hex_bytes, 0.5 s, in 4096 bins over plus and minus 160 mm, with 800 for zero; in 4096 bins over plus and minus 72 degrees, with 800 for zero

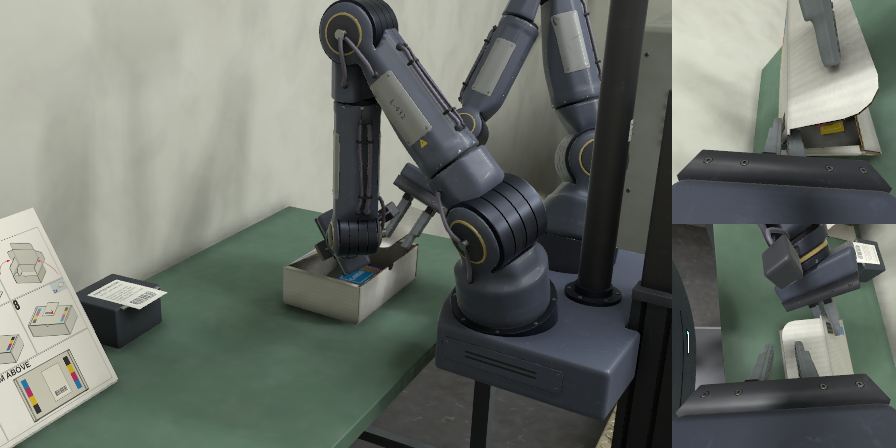R 117 541 1416, -53 81 -25, -78 -35 52, 30. L 3 572 1445, -14 44 89, 47 82 -33, 6. Base. Camera 1483, 0 34 94, 100 -1 0

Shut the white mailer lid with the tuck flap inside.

6F38BA9C4800800800BB0800800800800800800FFF800800800
